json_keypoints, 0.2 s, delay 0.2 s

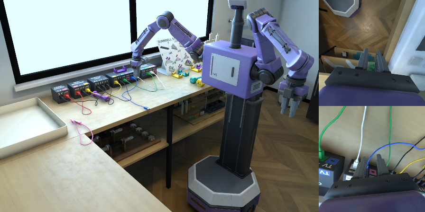R 256 -680 79, 3 -4 -100, 84 54 0, 30. L 330 485 277, 0 0 -100, 0 100 0, 24. Base. Camera 1365 920 801, -57 -69 -45, -77 64 0
{"right": {"points": [252.6, -674.6, 199.2, 235.4, -693.1, 79.3, 277.1, -666.0, 79.4]}, "left": {"points": [330.3, 485.5, 396.8, 329.8, 507.2, 276.8, 329.7, 463.4, 276.8]}, "base": [0.0, 0.0, 0.000]}

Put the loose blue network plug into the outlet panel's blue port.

{"right": {"points": [294.2, -605.1, 207.5, 291.9, -630.8, 87.7, 309.2, -584.2, 87.7]}, "left": {"points": [330.3, 486.5, 396.3, 329.9, 508.0, 276.3, 329.8, 464.3, 276.4]}}
